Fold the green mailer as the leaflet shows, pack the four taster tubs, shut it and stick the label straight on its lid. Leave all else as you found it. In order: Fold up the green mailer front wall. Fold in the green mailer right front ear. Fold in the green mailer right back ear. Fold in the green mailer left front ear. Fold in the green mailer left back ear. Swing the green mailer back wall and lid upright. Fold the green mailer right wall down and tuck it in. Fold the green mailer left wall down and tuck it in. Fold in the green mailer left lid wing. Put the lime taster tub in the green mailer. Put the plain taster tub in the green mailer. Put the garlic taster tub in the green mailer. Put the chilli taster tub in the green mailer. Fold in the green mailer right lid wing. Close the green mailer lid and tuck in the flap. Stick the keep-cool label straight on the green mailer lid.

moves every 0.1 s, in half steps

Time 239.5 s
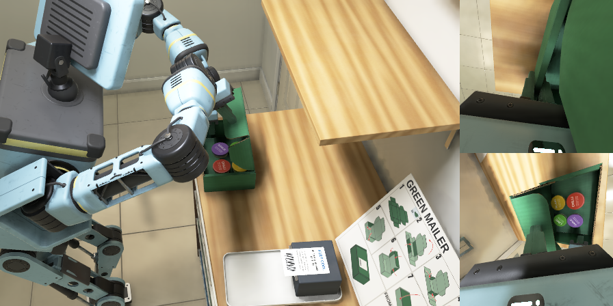C546 R504737513556583504418556493000e475687434 L486784550506600501512500401009e436709606

R520522505501498487500
R520520505501500485500
R517518504501500485500
R511512503502500491500
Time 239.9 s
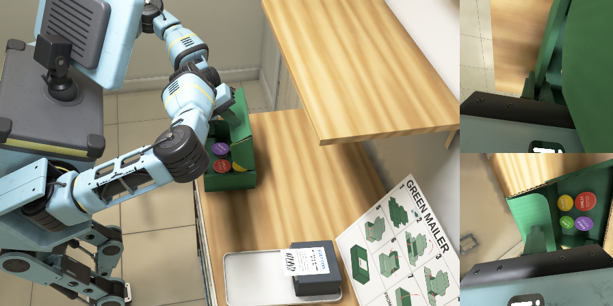C546 R507740513565576505424565494000e475688434 L486784550506600501512500401009e436709606

R507508502
hold
hold
R499488502499498513500
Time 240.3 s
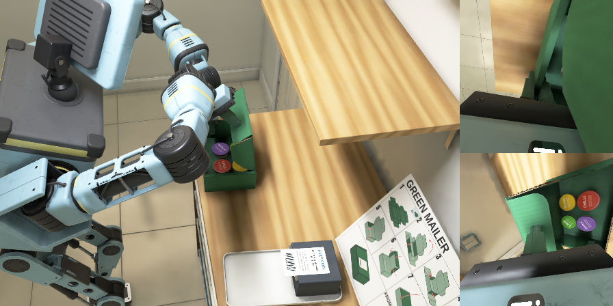C546 R507741513566575505425566494000e475688434 L486784550506600501512500401009e436709606

R493470504498496523500
R497454505497498521500
R507450504498500517500e489478505
R520450505499500513500
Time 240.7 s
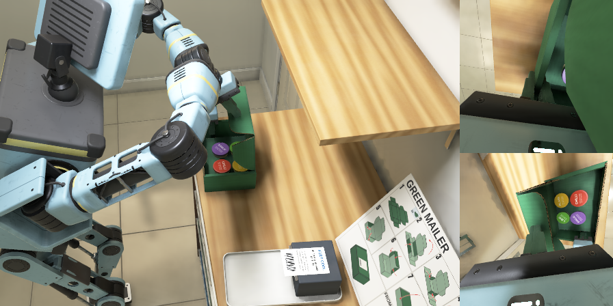C546 R507730514553585505415553492000e473685434 L486784550506600501512500401009e436709606

R526454504500500508500 L500508502500498502517
R519472501500500506500 L500504502
L500490500500500500500
L493448498
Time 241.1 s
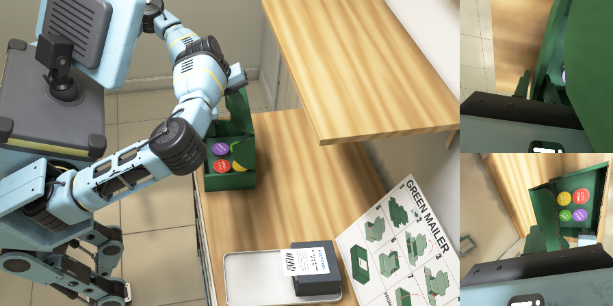C546 R510725514549587504413549492000e473683435 L486783550506600501512500401026e436709606

L487416499498500499495
L491418513491500498500
R503502503500500500520 L499442529481502499489e456488538
R514500513500500506500 L511474553467504498500e441520552
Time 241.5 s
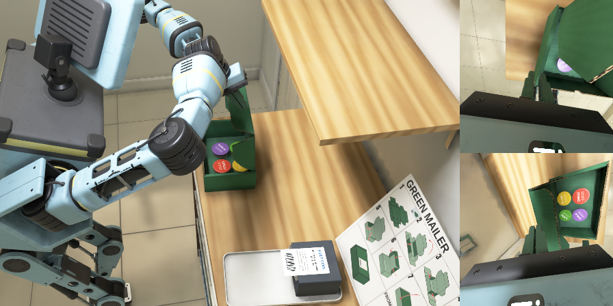C546 R511725514549587504413549492009e473683436 L485767554508599490511489401010e429704612

R525498525499500513530 L523500568454506499490e434546558
R524500531498500515500 L535514566450506498500e454554540
R517498535499500513504 L549516550454504497500
R509502535 L564520527461502501500
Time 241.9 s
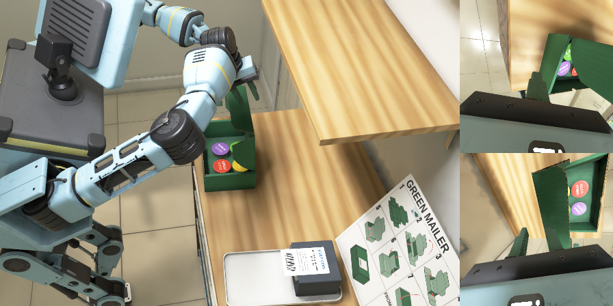C546 R515725521540591504409540492034e472686445 L492769566508591459507458409000e419714621

R502502534500500502503 L578522507468500506500
R498504533499500502500 L583524494473500507500
R498502532 L582524490475500506500
R498502523500500502500 L560518491482500502500
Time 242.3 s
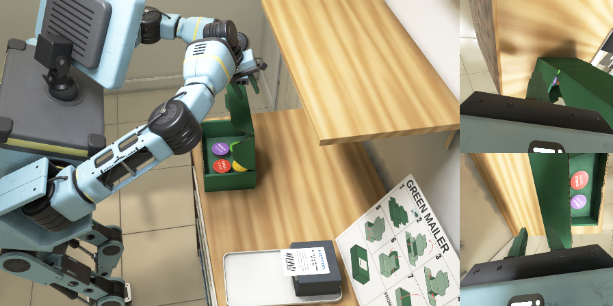C546 R515725529538592503408538492037e470688454 L511774566503578437509437423000e432723611

R499502511e503516512 L525508494
Re509522502
R499500502500500500503e507522502 L505502497498498500500
R499502511 L520508491493500504500
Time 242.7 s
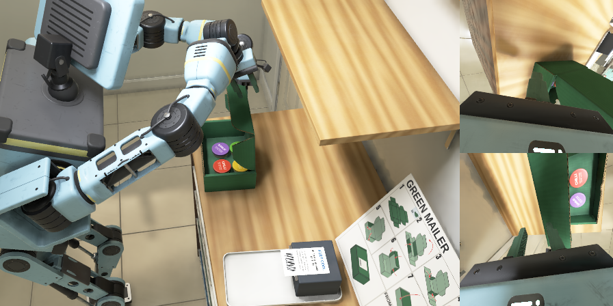C546 R514725530538593503408538492040e471691456 L514775565503576435510435424000e436725608

R499502521 L536508481488500503500
R499504523 L541510475486500503500e540540447
R498502515 L530510455490500502500e532542455
L517510428
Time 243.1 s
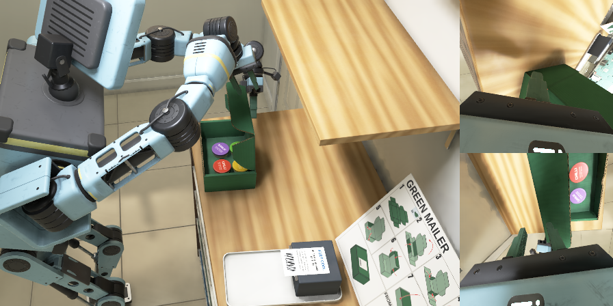C546 R514726534537593503408538492040e469692461 L521777559501571429511430430000e444732598

L503502423
L488500435
L486502460498498500500
R500500502 L492500485
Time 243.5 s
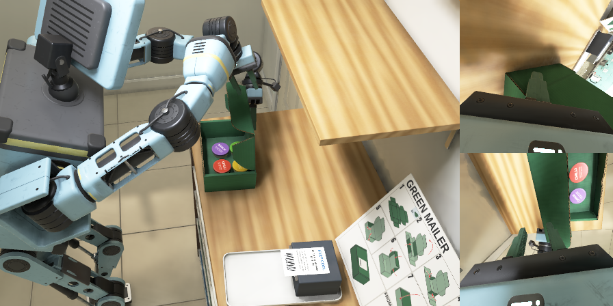C546 R514726534538593503408538492040e469692461 L520777545502570429512429430000e444733598

hold
hold
hold
hold
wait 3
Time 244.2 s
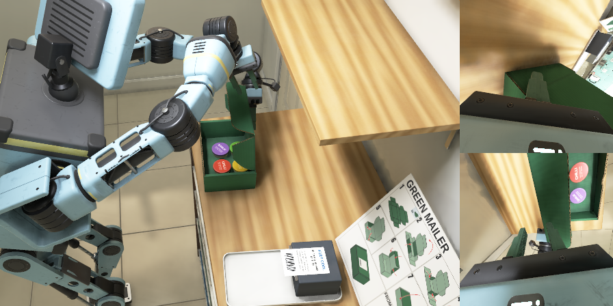C546 R514726534538593503408538492040e469692461 L520777545502570429512429430000e443733598

R498506500500498502506
R496514501499498504515 L499500502
R496520501499500504500 L497502505
R496524501499500504511
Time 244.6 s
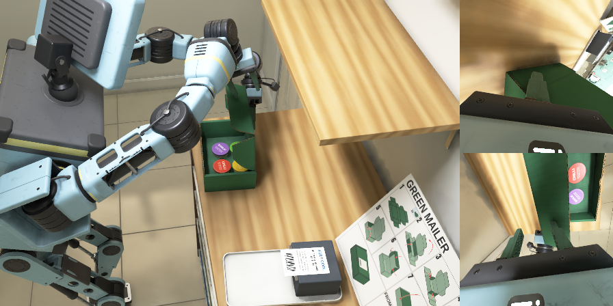C546 R513729534535594503407535491062e469694461 L519777545502570429512429430000e443733598

R494528501500500506500
R490532500500500508500
R475536498499500513500
R460538498499500515500
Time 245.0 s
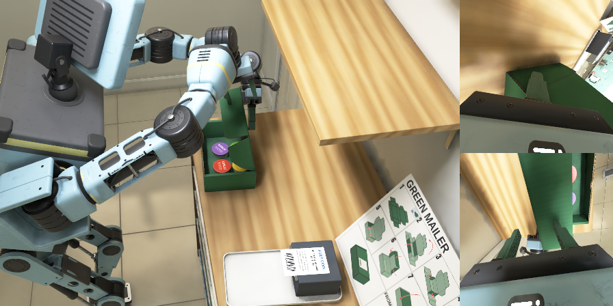C546 R509736533528596502404528490066e471697460 L519777545502570429512429430000e443733599

R454540497500500516500
R452546498499500519503
R456550497497500519503
R460554498499500519500
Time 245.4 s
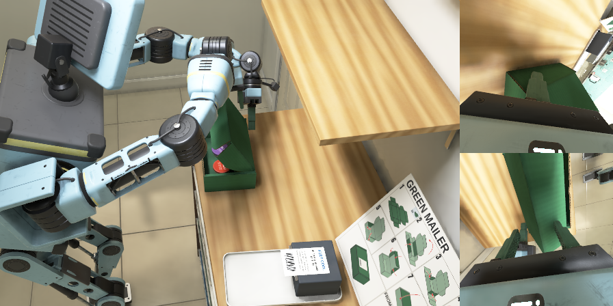C546 R499745533514599501402514490069e473702458 L519777545502570429512429430000e443733599

R468556498498502517500
R477560498498502517500
R483564498498500517500
R487564499499500515500
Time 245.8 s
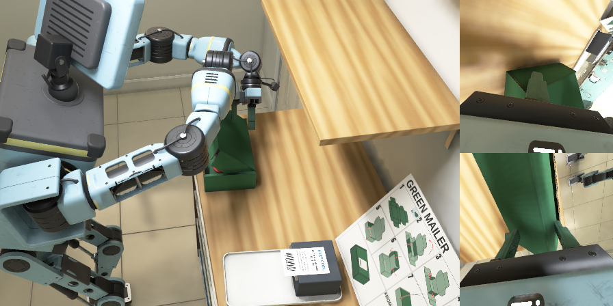C546 R493758532500600500401500490070e475710457 L519777545502570429512429430000e443733599

R489558499500500498500
R487552497501500481497
R485548498501500473500
R485540498502500475500
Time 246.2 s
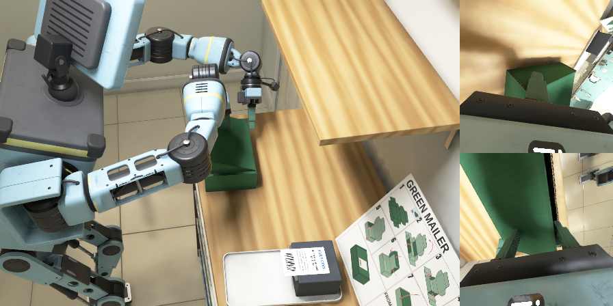C546 R491766532513599501401513490069e477713454 L519777545502570429512429430000e443733598

R489524499501500487500
R494510500500500498500
R498504499
hold
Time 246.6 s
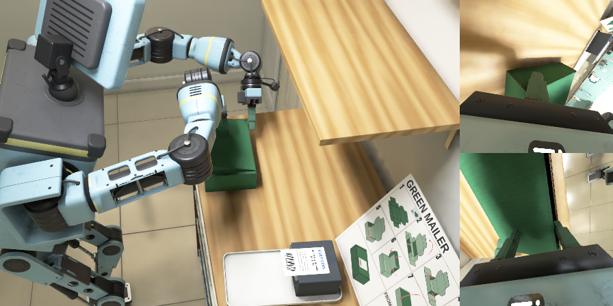C546 R489769532520598502403520490070e477713454 L519777545502570429512429430000e443733599

hold
hold
R494504500500500502512
R487504497500500502527
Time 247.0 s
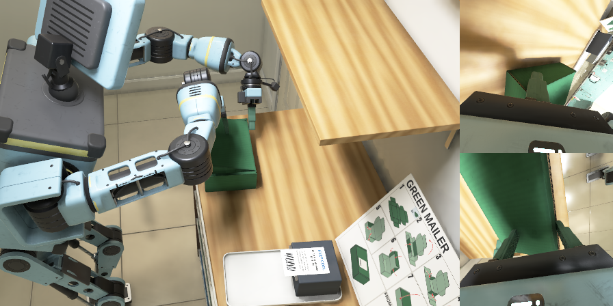C546 R488770532520598502402520490082e477714453 L519777545502570429512429430000e443733599

R487504497
R489504499
R491510498499500504500
R492518500500500508500
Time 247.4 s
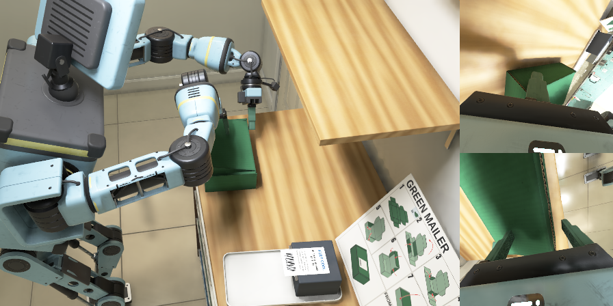C546 R486771531518598502402518490097e477714453 L519777545502570429512429430000e443733599

R496520499500500508500
R498518500
R498516500499500504500
R498516500
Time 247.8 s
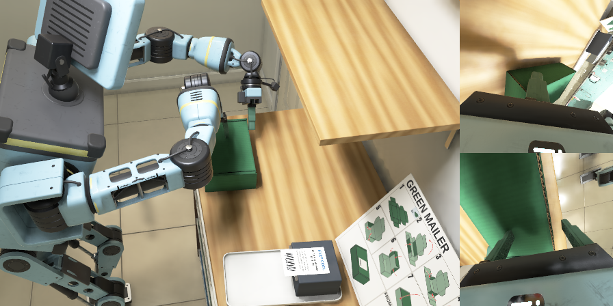C546 R486774531515599502402515490097e478717453 L519777545502570429512429430000e443733599

hold
R500508500
hold
hold
R500468494 L518494533
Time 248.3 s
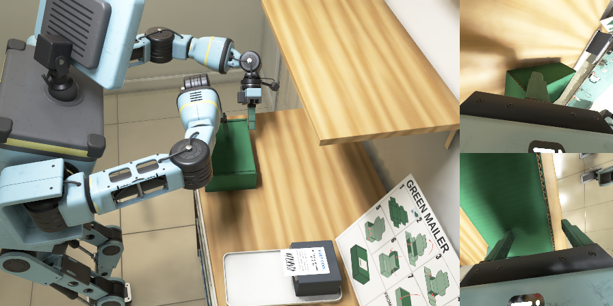C546 R486774531515599501402515490097e478717453 L519777546502570429512429430000e443733599

R503434481499500502488 L531486566
R515436445501500496500 L514476581
R524464407501500489479 L487474580502500500500
R529480384501500485500 L465470575510498498500
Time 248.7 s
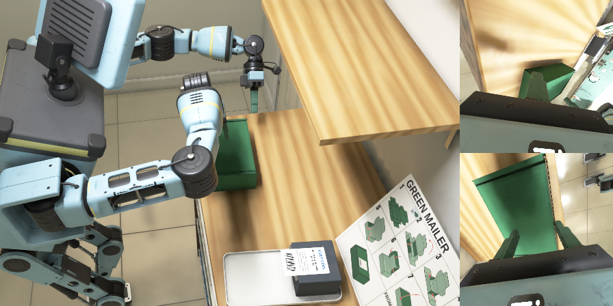C546 R489764519519598502402519490074e480710441 L522773561502570429512429430000e444731598

R529488377500500484488 L449468562517500494500
R529492377501500485500 L435470547522500490500
R528492382501500487489 L428470532526500489500e419462574
R530492379501500485500 L420470526528500489500e414460567
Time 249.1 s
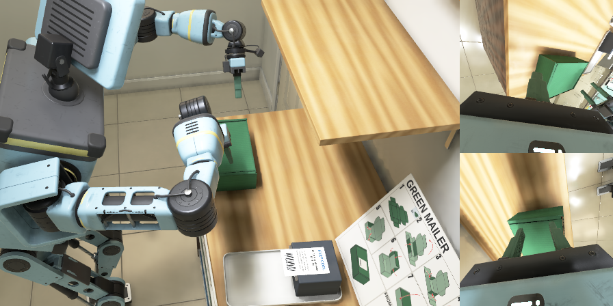C546 R496761490531595503406532491051e481709414 L506765573509582444507443418000e428724615

R533492376500500484490e470492378 L414468526528500489500
R536492378500500484500 L410468529529500491500
R542492380502500483500 L414464528528500489500
R552500386501500481500 L442482516519500493500
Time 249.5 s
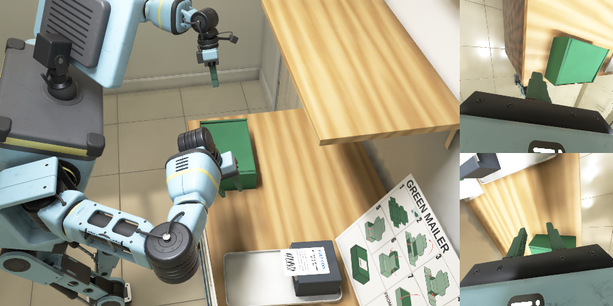C546 R504759463544590505411544491041e472709387 L487759579517591462504461408000e409717626

R564500393502502475500 L479492505508500498500
R572502400501502473500
R574502401501502473500e440518426
R574502401501502473500
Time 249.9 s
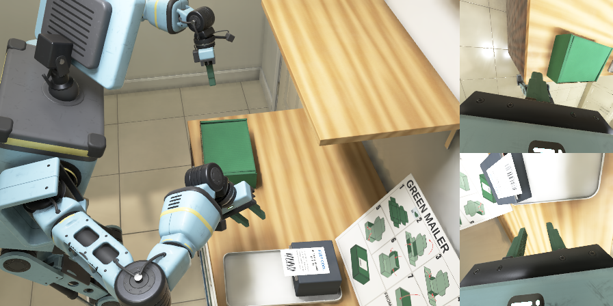C546 R518760443559581505420559493041e459714368 L486758579517592464504463407000e407717627

R574500401503500472500
R574500401503500472500
R573502404501502473500
R550502434501502481500
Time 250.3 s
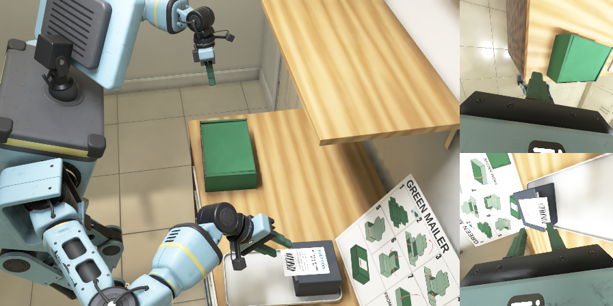C546 R536760419575566506435575494041e447719357 L486758579517592464504463407000e407717627

R518500475
hold
hold
hold
hold
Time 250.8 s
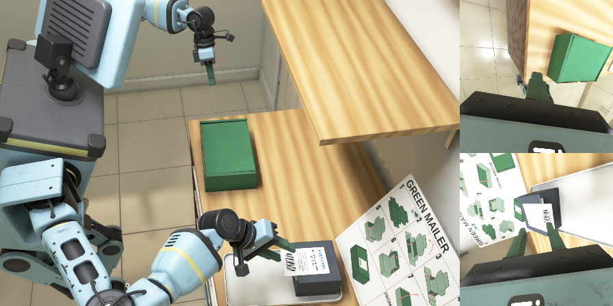C546 R536760418576564506436576495041e445720355 L486758579517592464504463407000e407717627

R497520505
R496538507
R500540506500502500500e507504504
R503532503
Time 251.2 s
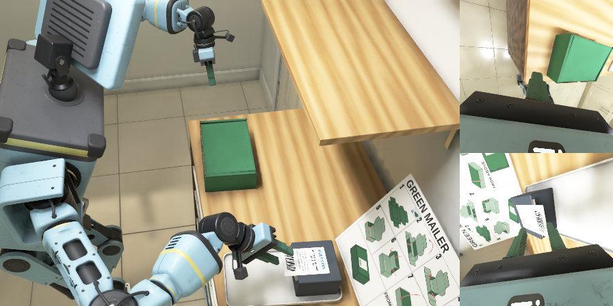C546 R536766419576565506436576495041e446721356 L486758579517592464504463407000e407717627

R508518500
R512510499
R517500502
R517498502500500500497
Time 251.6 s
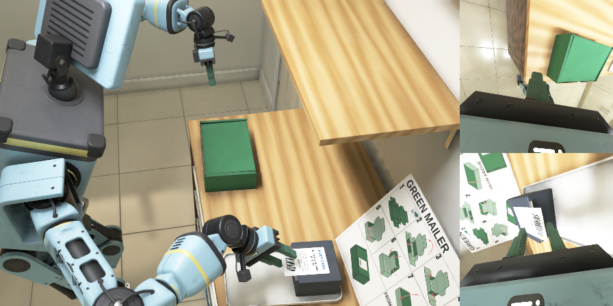C546 R539768419576564506436576495041e448722358 L486758579517592464504463407000e407717627

R510494500
R506488499500500498491
R502490500
R500490500500500500489
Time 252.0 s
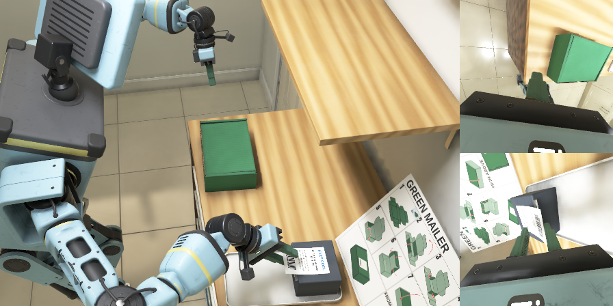C546 R540767419576564506436576495031e448721358 L486758579517592464504463407000e407717627

R498492499
R496496499500500500490
hold
R498502500502500500490
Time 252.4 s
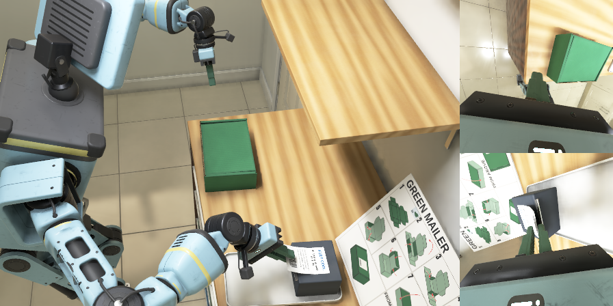C546 R539766419576565506436576495010e448721358 L486758579517592464504463407000e407717627

R496504501
R494504500500500500500
hold
hold
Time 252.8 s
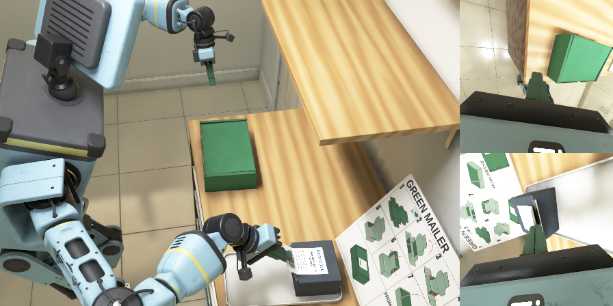C546 R539766419576564506436577495000e447721357 L486758579517592464504463407000e407717627

hold
R504478501
R506454500
R506440500
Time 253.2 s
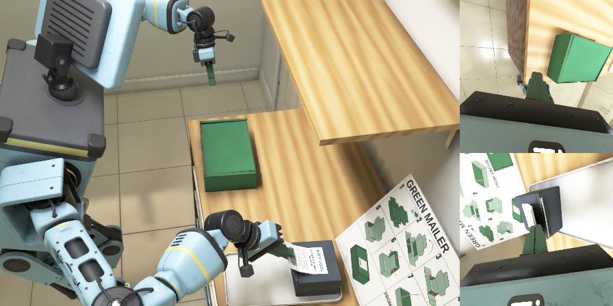C546 R539763419576564506436577495000e447720357 L486758579517592464504463407000e407717627

R500434502
R494432508e500472502
R486434520
R476448545
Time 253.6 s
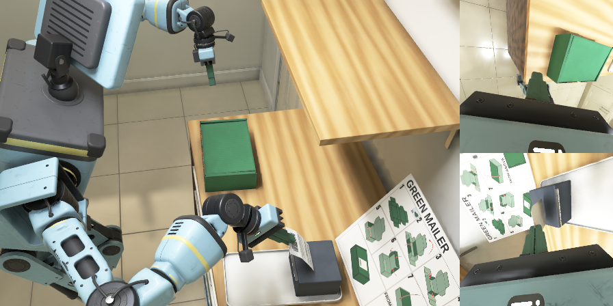C546 R538747421576564506436577495000e448715358 L486758579517592464504463407000e407717627

R468468570500502498500
R465480591
R462490602501502498500
R459496607501502498500e559480562
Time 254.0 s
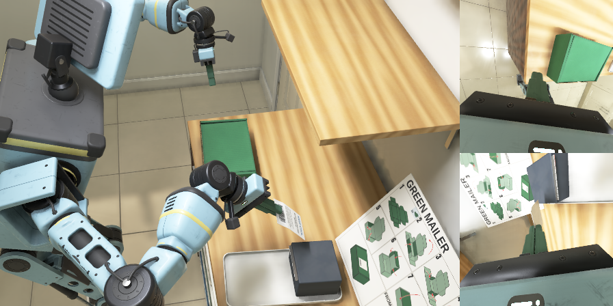C546 R530742440577563505437578496000e457712366 L486758579517592464504463407000e407717627

R457498608e559474572 L503498495499500502500
R457498608500500498500e560482582 L521498468492500508500
R459500607501500496500e556482591 L540498437486502512500
R458506605 L547502422483502516500
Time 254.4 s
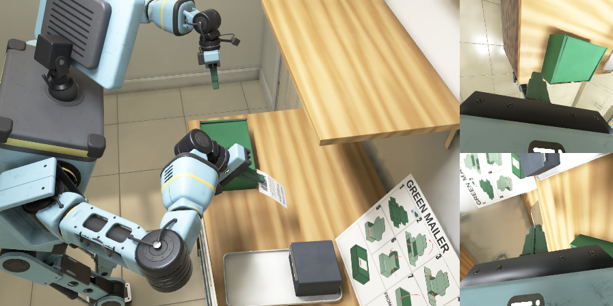C546 R522742461578562505438579497000e470707384 L489758574513591460505459409000e414717624

R458502605500500498500 L549496422483502516500
R458508605500498498500 L547500424483502516500
R459504607 L547498424481502515500
R460506603500500498500 L547498422481500515500e565506445
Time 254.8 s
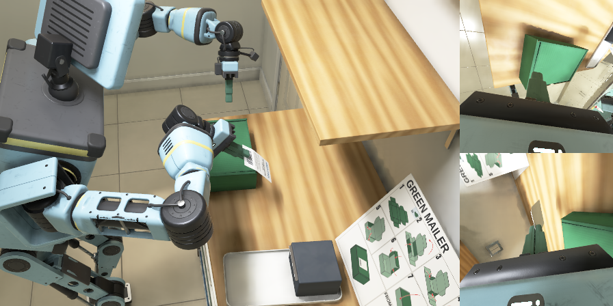C546 R512743487580560506440580496000e479706408 L501757555499585447510447416000e431719613

R461510600499500496500e513494612 L544498427485500514500
R463512598 L526498456492500508500
R463510598 L509498485497500503500
R461512600501498498500e484480609
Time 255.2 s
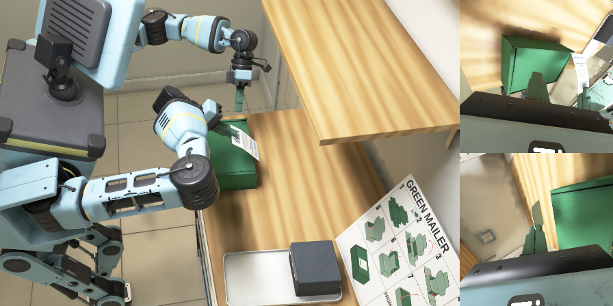C546 R503745509581559505441581496000e481706432 L507757545492580441514442420000e440719604

R463510594501498496500e476474603
R477506555e484492562
R492504516
hold
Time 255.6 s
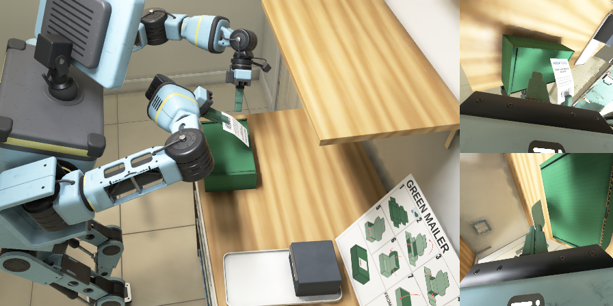C546 R498747522582557506443582496000e478703447 L507757545493580441514442420000e440720604

hold
R500518502500498500500
R499536502500494500500
R494540500
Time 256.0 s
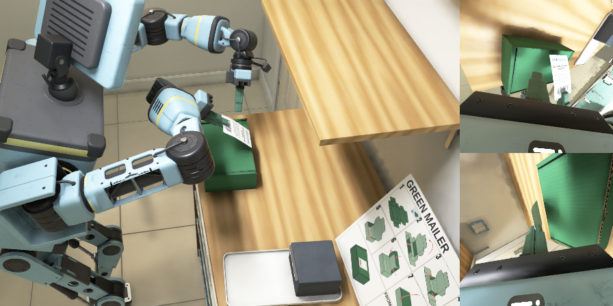C546 R498750522582557507443582495000e478705446 L507757545493580441514442420000e440720604

R487534497
R481530499
R479528499 L499502494
R481530499 L502508467
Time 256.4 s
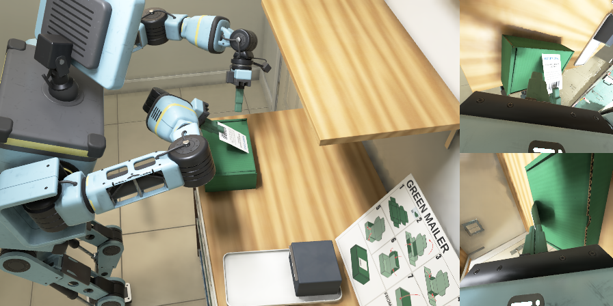C546 R495757522582557508443582495000e478709448 L507757545493580441514442420000e440720604

R485532498e497500511 L506516435500498500500
R487532497e494490516 L509520419
R489530497e495496514 L507520422500496498500
R489530499 L506524433
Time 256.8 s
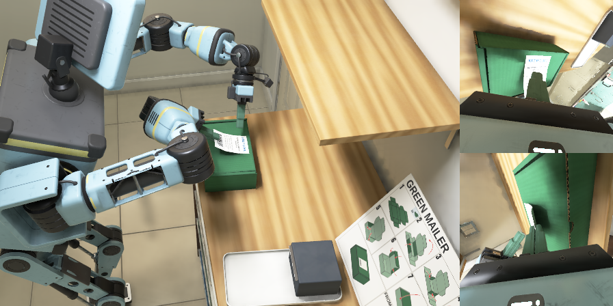C546 R492765521582557508443582495000e478709450 L508761529494580441515442420000e445722598

R494524500 L505524445
R496516501 L502534467
L503534487
R500500500 L501526498
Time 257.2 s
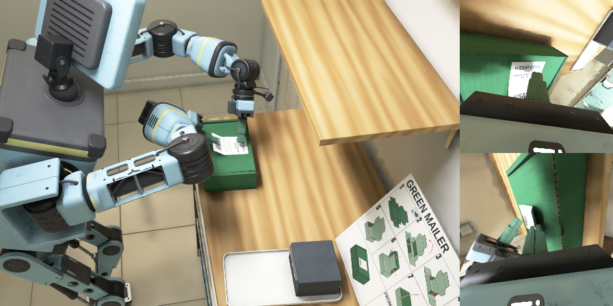C546 R491768521582557508443582495000e478710452 L509767521494580441515442420000e447725594

L500518500
L500514500
L500512500
hold
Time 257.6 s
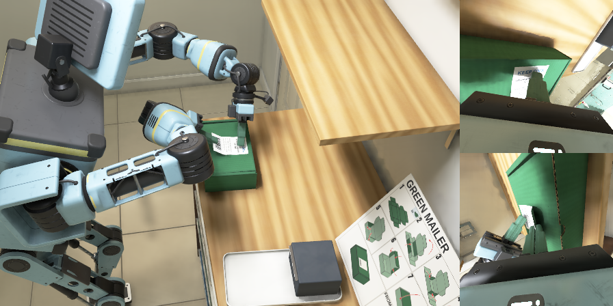C546 R491768521582557508443582495000e478710451 L509770521495580440515442420000e447726594

hold
R500498500500500500510 L498510500
R500496500500500500512
R500496500
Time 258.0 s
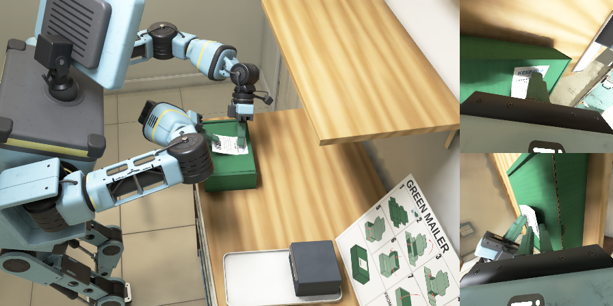C546 R491768521582557508443582495012e478710451 L509771521495580440515441421000e447726594

R498496500
R500496500
R500498500
R492496500
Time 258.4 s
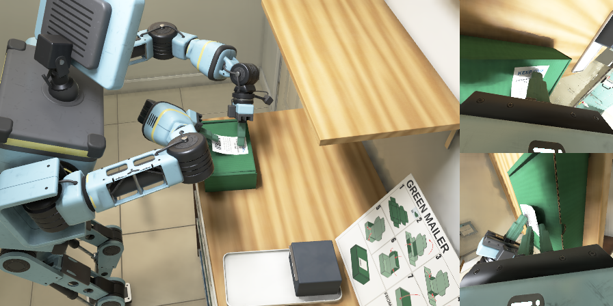C546 R490767521582557508443582495012e478710451 L509771521495580440515441421000e447726594

R483492498
R481490499e496488507
R479488497499500502500e494480508 L498508500
R475476490499500511500e498474492 L492490500
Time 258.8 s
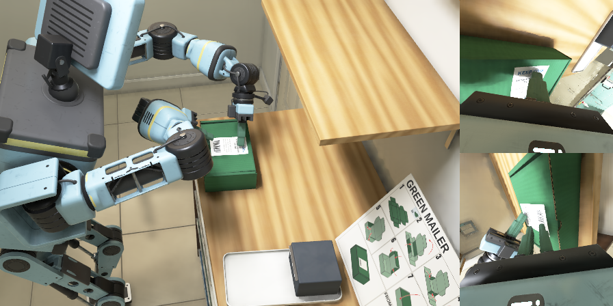C546 R486765521581558508442582494012e477707453 L509771521495580440515441421000e447726594

R478466479499500519510 L483474498
R493470454500498525500 L464474495
R509478430502496526517 L449490494e477486532
R520484413502496526500 L460508496
